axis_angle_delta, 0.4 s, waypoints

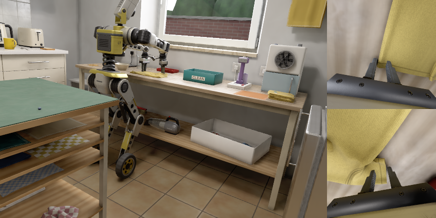R 590 -64 795, 7 -7 -100, 66 75 -1, 34. L 546 135 794, -2 0 -100, -100 -1 2, 26. Base. Camera -1413 -1326 1121, 82 50 -28, 54 -84 8

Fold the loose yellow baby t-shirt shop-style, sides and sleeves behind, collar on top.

right position: 0.0 0.0 -0.2; rotation: 0.35 -0.08 -0.94 0.8; gripper: 2.9
left position: 0.0 0.0 -0.1; rotation: -0.18 -0.97 0.15 0.7; gripper: 2.1
base: -0.1 0.0 0.0
